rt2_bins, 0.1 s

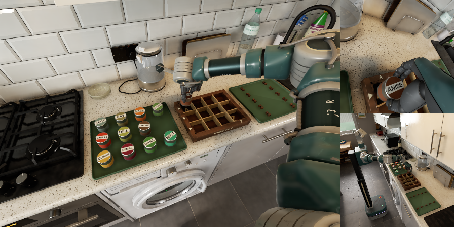R 601 -284 1024, -1 0 -100, 71 -71 -1, 45, tips 15 16 124, 24 76 126, 6 75 125, -10 43 56, -22 42 51. Base. Head -20 49. Camera 128 -31 1507, 62 -22 -75, -34 -94 0

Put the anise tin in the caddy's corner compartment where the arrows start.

0 128 125 128 128 128 127 176 128 128 128 128 128 128 128 128 128 128 128 128 128 128 128 128 128 128 128 128
